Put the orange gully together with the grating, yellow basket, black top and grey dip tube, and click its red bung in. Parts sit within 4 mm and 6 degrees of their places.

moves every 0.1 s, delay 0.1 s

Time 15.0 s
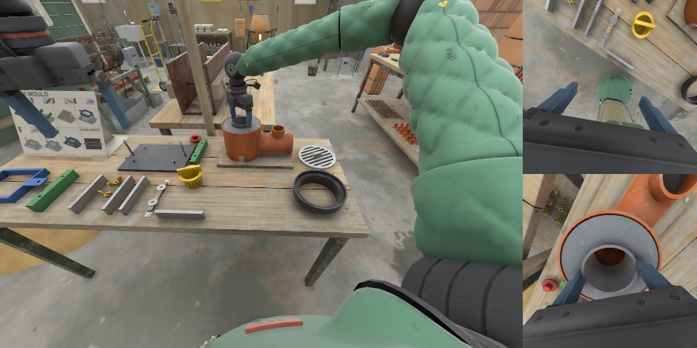C545 R477598426500600500574500432089e586504371 L419545321500600500595500530110e320510247

R502518499e491512506
R502510499
R501502499
hold
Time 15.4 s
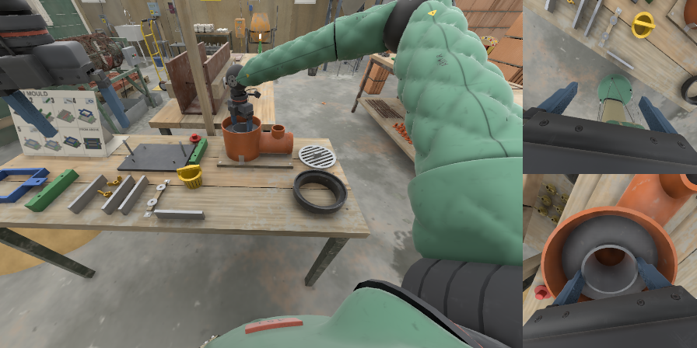C545 R477606425500600500574500432089e585507372 L419545321500600500595500530110e320509246

hold
hold
R501499499500500500517
hold
hold
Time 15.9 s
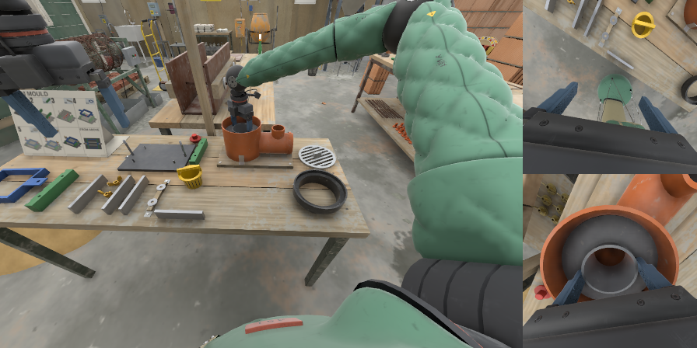C545 R477607426500600500574500432089e585507372 L419545321500600500595500530110e320510247

hold
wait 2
R501495500
R501489500
R501476499
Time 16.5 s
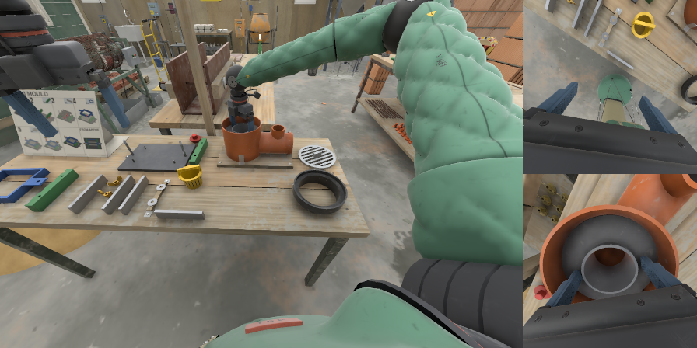C545 R477606426500600500574500432106e585507372 L419545322500600500595500530110e320509247

R502462499
R502451499500502500460e498483494
R501447499500504500460e496481493
R501444499501505500460e496481492
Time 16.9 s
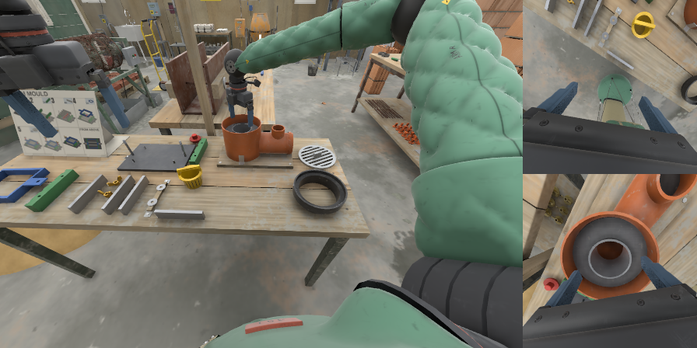C545 R477592426500600500573500431106e586502369 L419545321500600500595500530110e320510247

R501445499500506500460e495482492
R500446498500506500460e493482493
R497450495500506500472e491484494
R491461488500506500500e487487495
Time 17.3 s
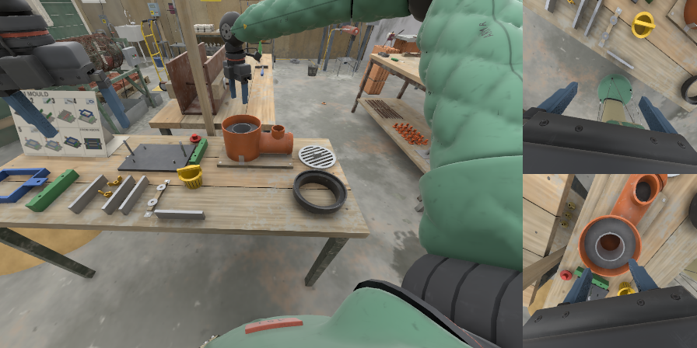C545 R477569426500600500567500426055e587492364 L419545322500600500595500530110e320510247

R483479479500505500500e483491498
R475498472500505500500e479495502
R470512467500506500500e475498505
R468520465500506500500e472501506
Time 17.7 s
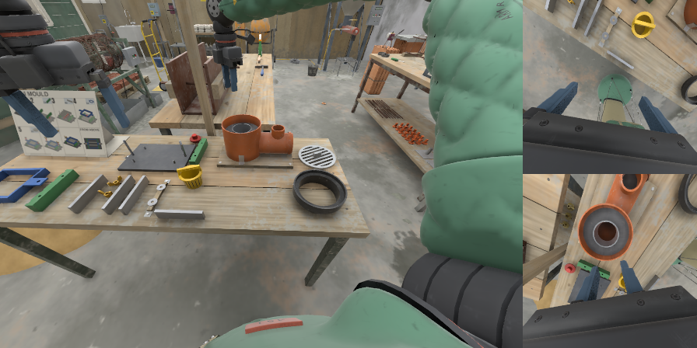C545 R469559418500600500560500420038e583485362 L419545322500600500595500530110e320510247

R468522463500506500500e471502506
R469521464500506501500e470502505
R468521463500506501500e467502505
R468521464500506500500e465503505
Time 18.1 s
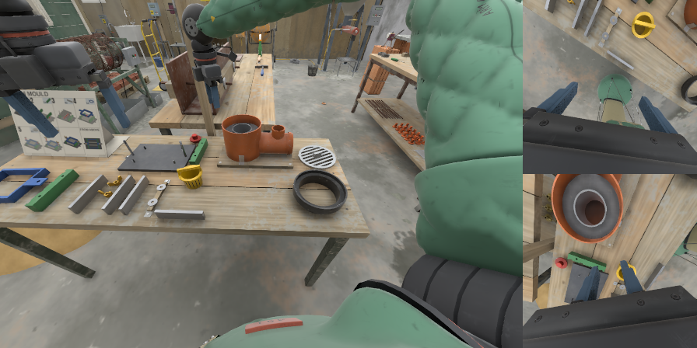C545 R455569402500600500553500415038e573483362 L419545322500600500595500530110e320509247

R467521463499506500500e462503505
R468521464499507501500e462504504
R468522464500507501500e461505503
R470525466500506501500e460507503
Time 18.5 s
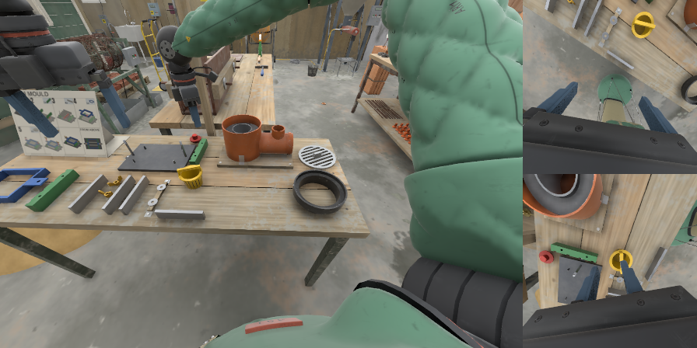C545 R441579387500600500544500410038e559482362 L419545322500600500595500530110e320509247

R473530469500506500500
R482537478500506500500
R492545490500505501500
R499547497500504501500e480525512
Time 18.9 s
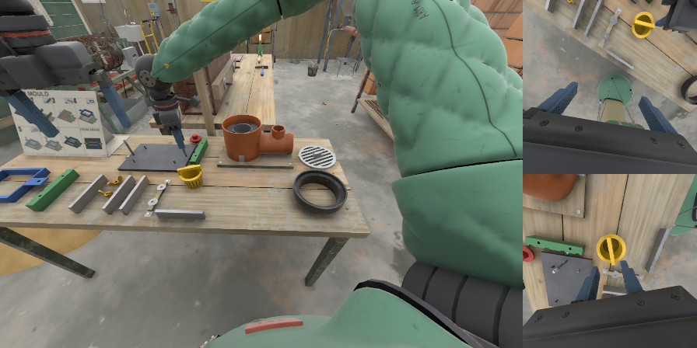C545 R430592375501600500536500407038e545483363 L419545322500600500595500530110e321509248

R502539500
R501528499500501500500
R501516499
R501506499
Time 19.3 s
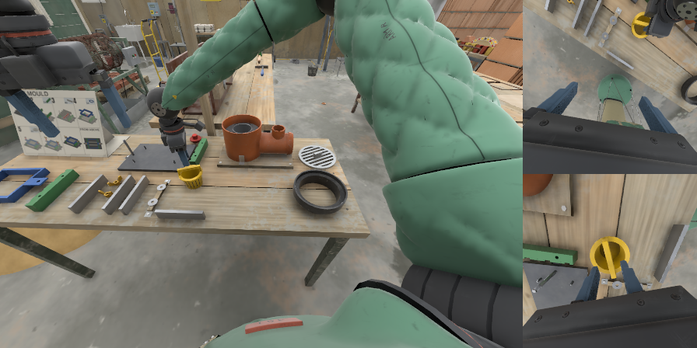C545 R429610374500600500532500405038e539491366 L419545322500600500595500530110e321509247

hold
hold
R502499500
hold
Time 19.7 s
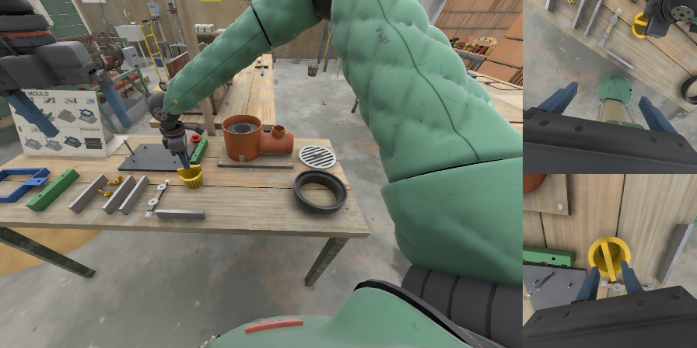C545 R429612374500600500532500405038e538492366 L419545322500600500595500530110e321509248

hold
R501502499
R501507499
R501514500
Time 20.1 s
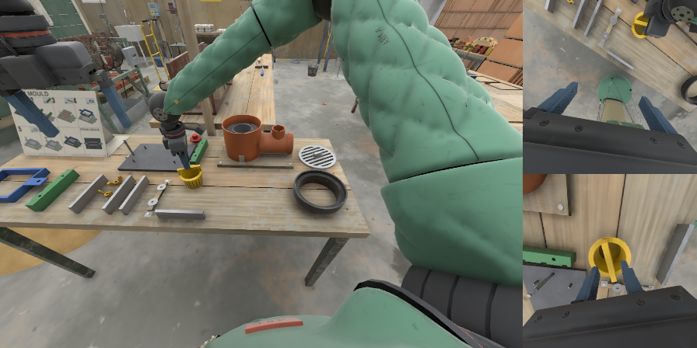C545 R429613374500600500532500405038e538492367 L419545322500600500595500530110e321509248

R501519500
R501517500e490514505
R501511499
R501504499
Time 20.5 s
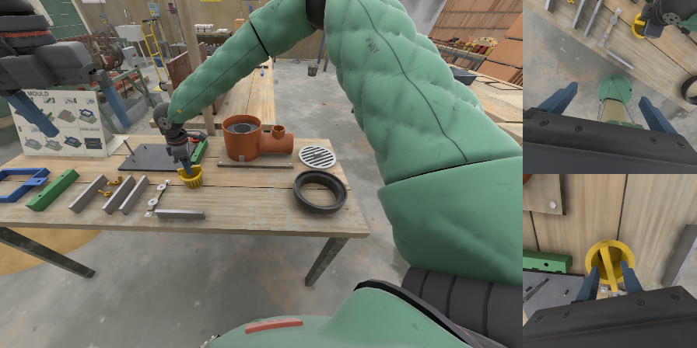C545 R429620374500600500532500405038e536496368 L419545322500600500595500530110e321509248

hold
hold
R501498499500500501462
hold
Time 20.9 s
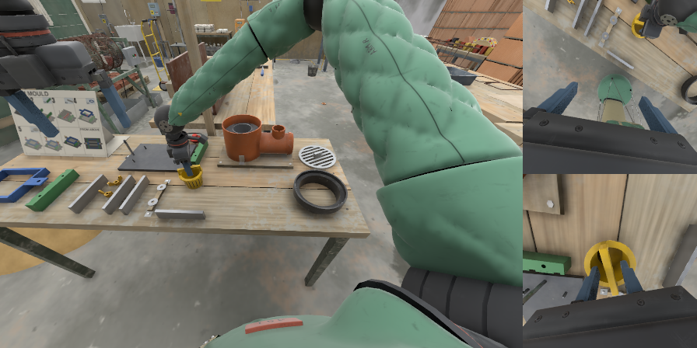C545 R429622374500600500532500405038e535496368 L419545322500600500595500530110e321509248

hold
hold
hold
hold
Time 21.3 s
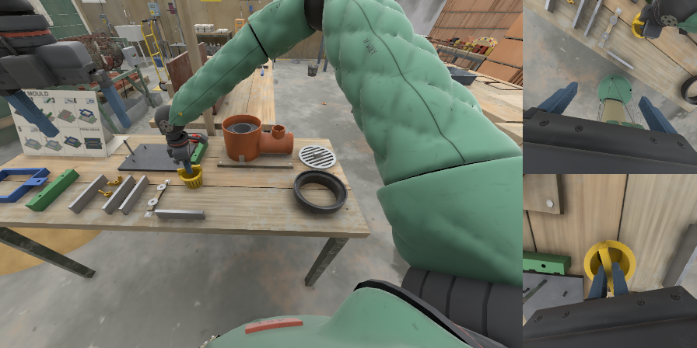C545 R429622374500600500532500405011e536496368 L419545322500600500595500530110e321509248

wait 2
R501491500
R502481500
R503466501500501500500
R505454502500502500500e510485494
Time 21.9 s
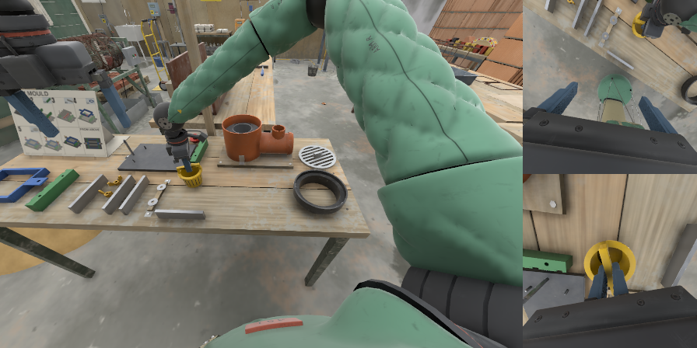C545 R429618374500600500532500405011e537495367 L419545322500600500595500530110e321509247

R508447506500504500500e514481492
R513448511500506500500e517483493
R518448518500506500500
R523453523500506500500
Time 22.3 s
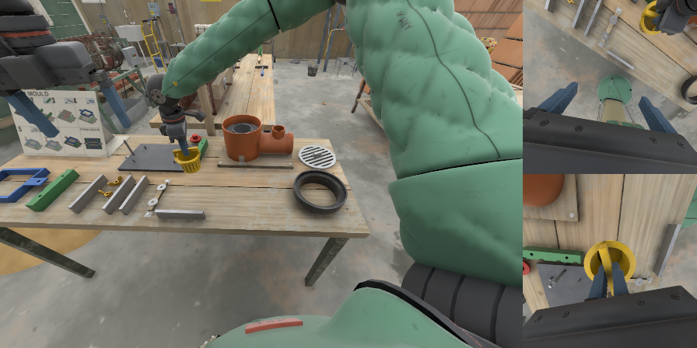C545 R432598377500600500527500404011e545485364 L419545322500600500595500530110e321509248

R528461527500506500500
R532465531500506500500
R534471534500506500500e524499499
R536475537500507500500e523501499
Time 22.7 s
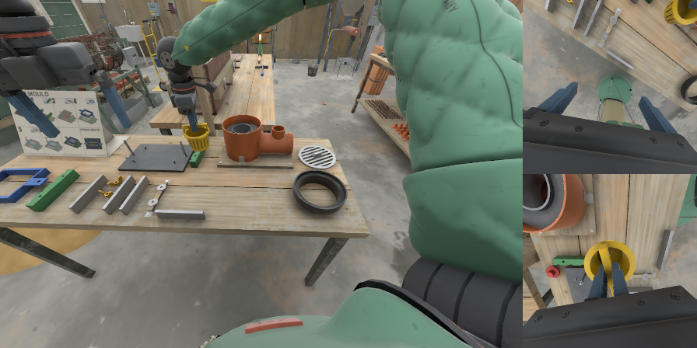C545 R443581389499600500518500402011e559480361 L419545322500600500595500530110e320509248

R537480537500506499500e522505501
R539484539501506499500e521508503
R539488539501506500500e521511505
R539492539500506500500e525525512
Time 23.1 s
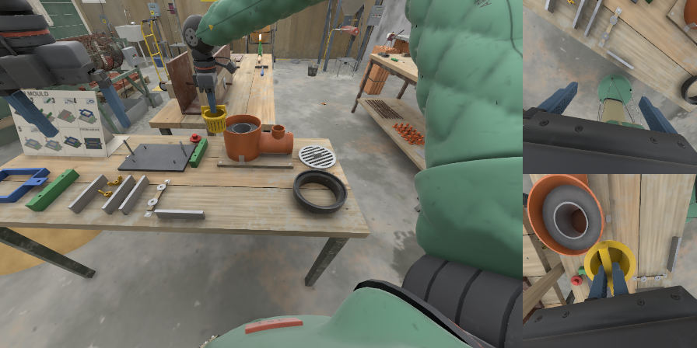C545 R458572405500600500509500400011e571479360 L419545322500600500595500530110e320509247

R539500539500506500500e523530515
R536511536500506500500e516526512
R525520525501504500500e505520511
R514526513501502500500e502526514
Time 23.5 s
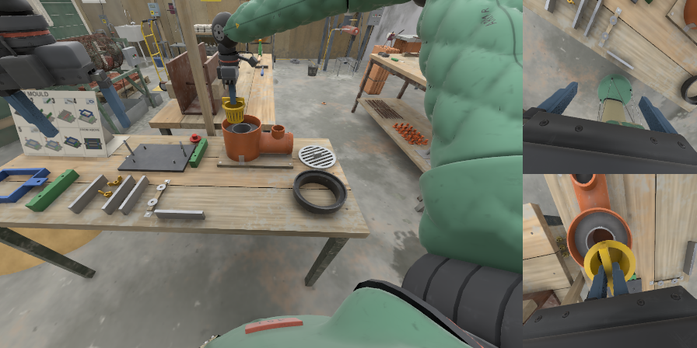C545 R474573422500600499500499400011e583488363 L419545322500600500595500530110e320509247

R506520505e501526514
R503513501e499523512
R501503499e496514508
hold
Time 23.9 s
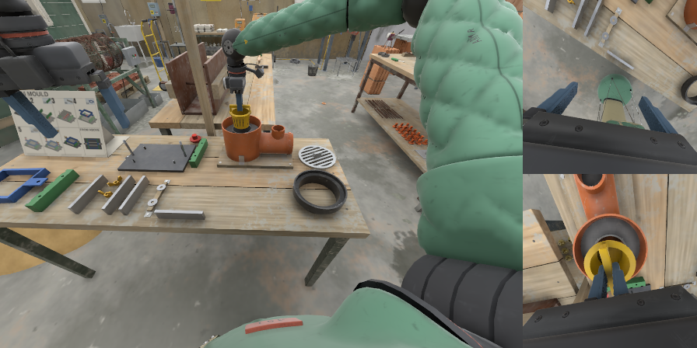C545 R477582426500600500498500400011e586496366 L419545321500600500595500530110e320510247

hold
hold
R501505499
R501513499
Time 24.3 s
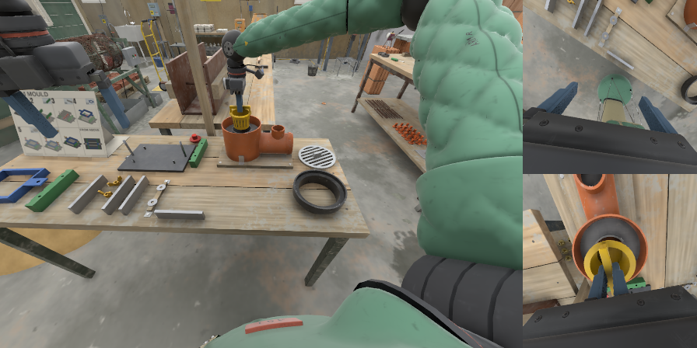C545 R477582426500600500498500400011e586496367 L419545321500600500595500530110e320510247

R502521499
R502527499
R502529499e490516509
R501527499
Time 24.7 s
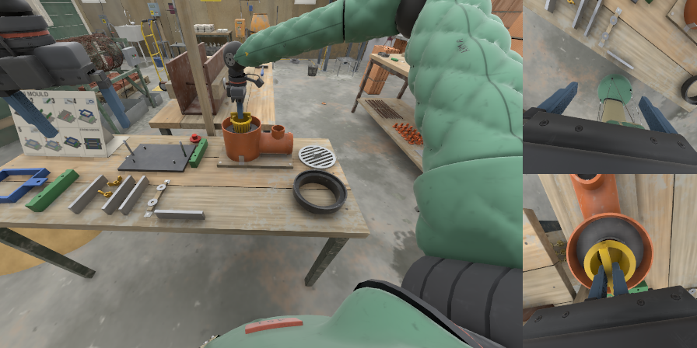C545 R477591426500600500498500400011e586500369 L419545322500600500595500530110e320510247

R501519499
R501509499
R501502499
hold
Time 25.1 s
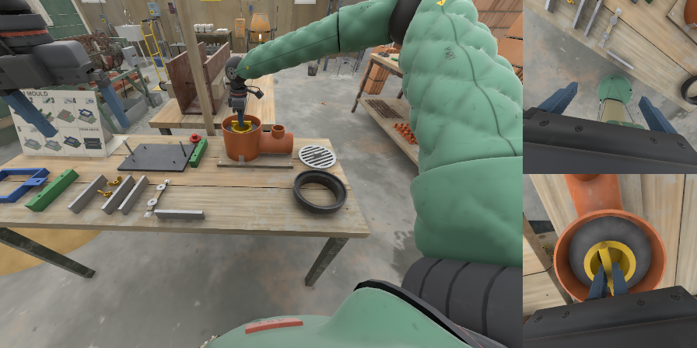C545 R477600426500600500498500400011e585503370 L419545321500600500595500530110e320509247

hold
hold
R502499500500500500517
hold
R501499499
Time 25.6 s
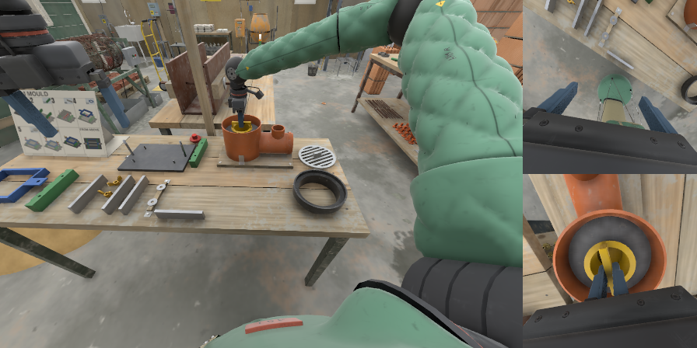C545 R477600426500600500498500400015e585504371 L419545322500600500595500530110e320510247

hold
R501494499
R502487499
R504479498
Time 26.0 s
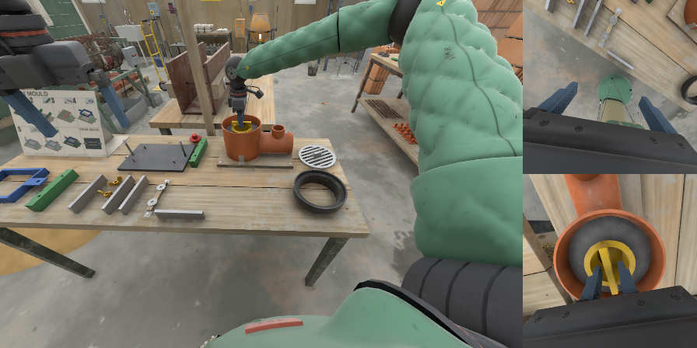C545 R477599426500600500498500400028e585503370 L419545321500600500595500530110e320509247

R507471495500499500500
R516472487500497500520e512491493
R530481477500494500500e527492489
R541492469500492500500e539498487
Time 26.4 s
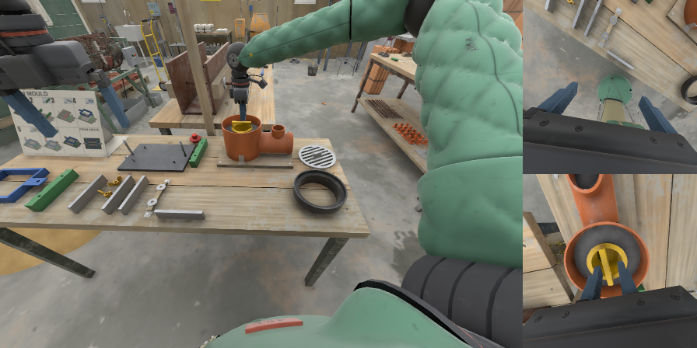C545 R482589422500600500501500400028e590499367 L419545321500600500595500530110e320509247

R545501466500490500500e542505487
R544508466499489500500e542512488
R543511466499489500500e547527491
R542513467500489499500e546530490
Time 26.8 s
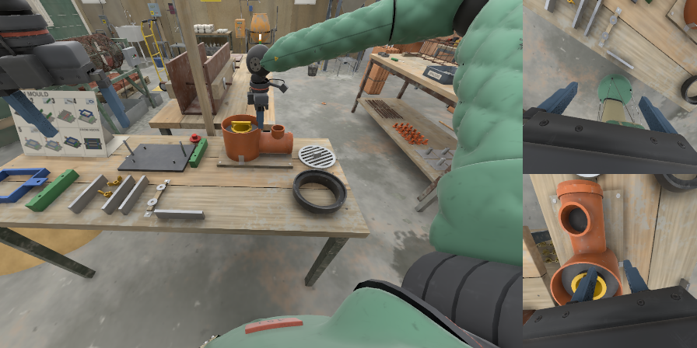C545 R500590409499600500516500401048e610499360 L419545322500600500595500530110e319510247

R543514466500489499500e543524486
R542514466499489500500e541519482
R541515466499489500500e542527482
R540518468500489500500e540537483
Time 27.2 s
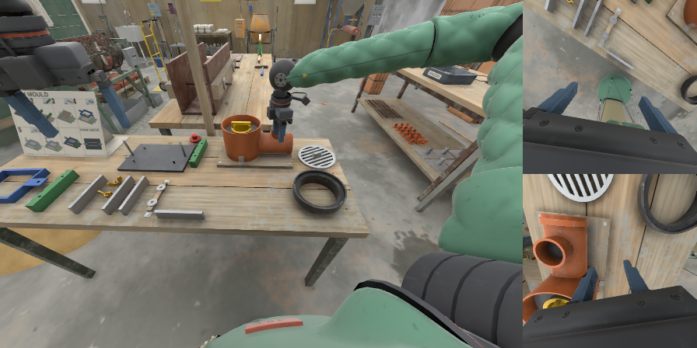C545 R518597394500600500532500405048e631509352 L419545322500600500595500530110e319510247

R540520469500489500500
R538524470499489500500
R536527471499490499500e532532479
R530530475500492499500e525534483
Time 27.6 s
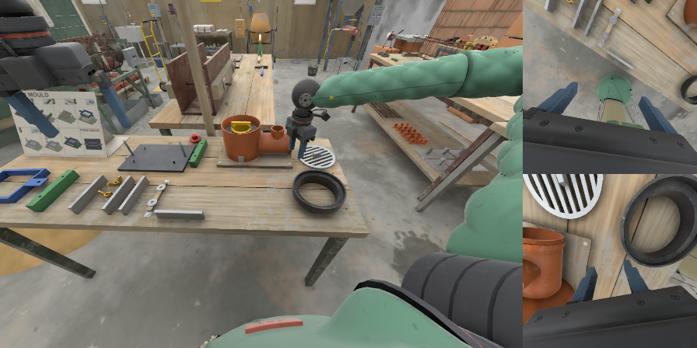C545 R535607382499600500547500412048e650523342 L419545322500600500595500530110e319510247

R521531482500494500500e516527489
R510526490500497500500
R503517496
R500507499
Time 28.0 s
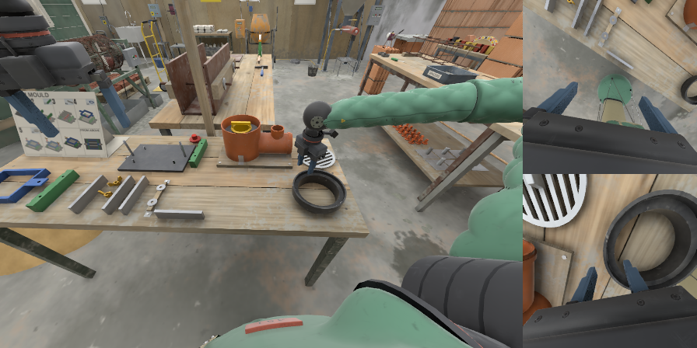C545 R542619375500600500554500416048e659535336 L418545322500600500595500530110e319510248

hold
hold
hold
hold
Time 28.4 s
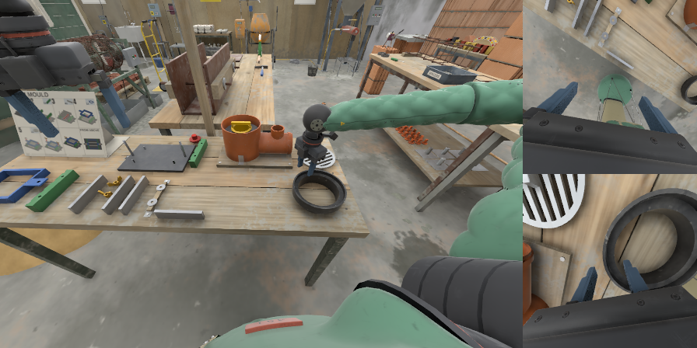C545 R543621375500600500554500416048e659535336 L419545322500600500595500530110e319510248

R499498499
R498498499
hold
hold
hold
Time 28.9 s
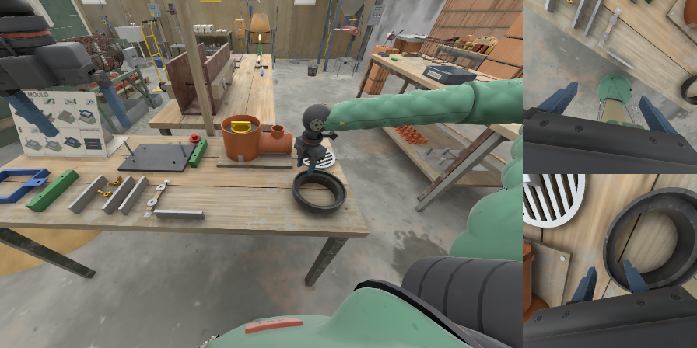C545 R542620375500600500554500416048e659535336 L419545322500600500595500530110e319510248

R498504498
R498510499
R498518499
R499524499
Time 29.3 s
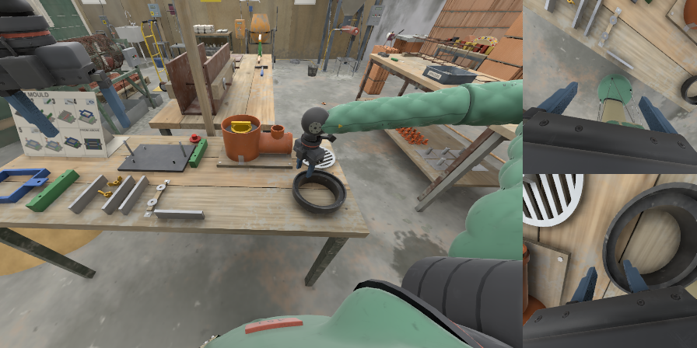C545 R542624376500600500553500416048e658536337 L419545322500600500595500530110e319510248

R499521499e496514508
R499514499e495514507
R500506498e496508505
hold
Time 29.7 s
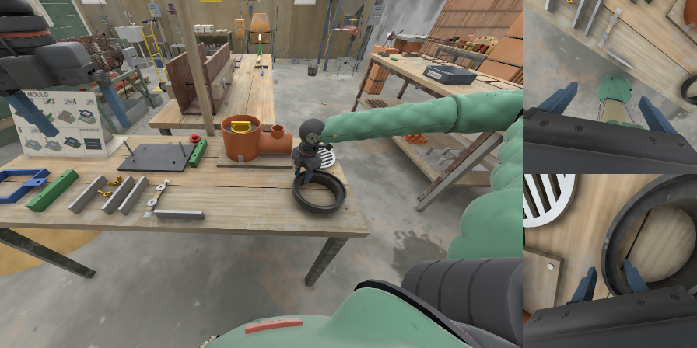C545 R541632375500600500554500416048e657541339 L419545322500600500595500530110e319510247

hold
R499498499500500500460
R499498499500500500460
R500498499500500500460
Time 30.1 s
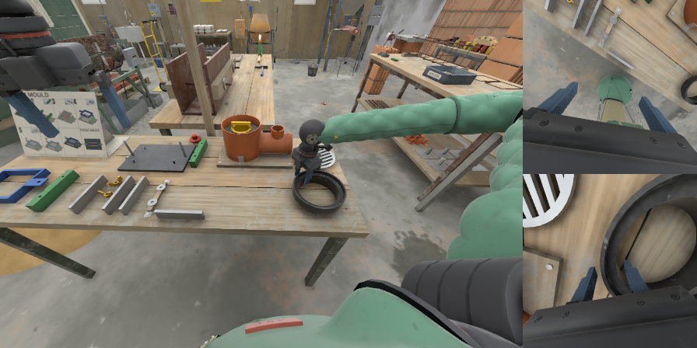C545 R541632375500600500554500416042e657542339 L419545322500600500595500530110e319510248

R500499499500500500469
hold
hold
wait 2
R500491499
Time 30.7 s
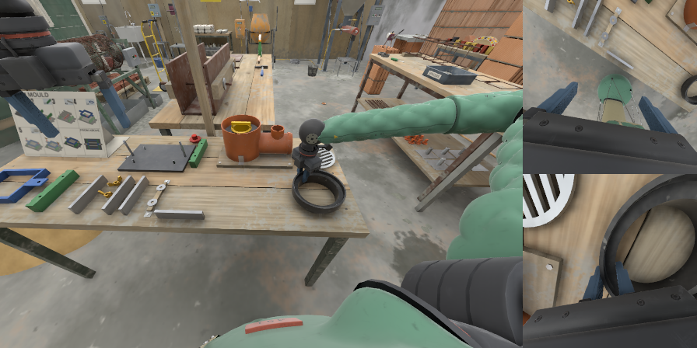C545 R542632375500600499554499416022e657541339 L419545322500600500595500530110e319510248

R499482500501500500500
R496467502
R492454505
R484450512e483478514
